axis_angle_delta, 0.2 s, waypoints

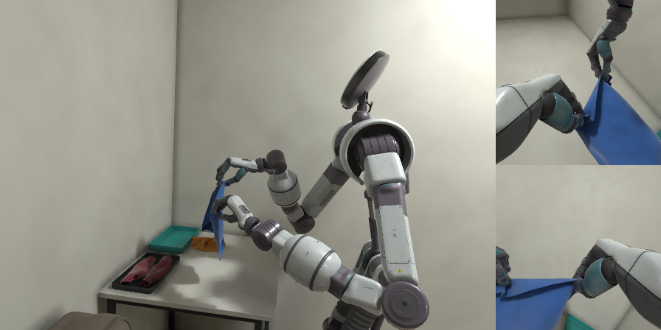R 595 28 417, 62 10 -78, 77 12 63, 0, tips 20 49 152, 28 65 155, 6 64 154. L 568 178 330, 81 -43 -40, -35 19 -92, 0, tips 21 -49 152, 29 -65 155, 6 -61 153. Base. Camera 266 1400 704, 16 -98 -14, -98 -17 6

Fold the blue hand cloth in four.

right position: -0.1 -0.1 -1.5; rotation: -0.25 0.97 0.00 2.2; thumb: 0.4 2.1 -0.8; index: 0.1 -1.6 -0.7; middle: 0.0 -0.7 -0.3
left position: 0.2 0.4 -0.6; rotation: 0.51 0.85 -0.16 5.1; thumb: 0.3 -2.1 -0.8; index: 0.0 1.5 -0.6; middle: 0.0 0.4 -0.2
base: 0.0 0.0 0.0
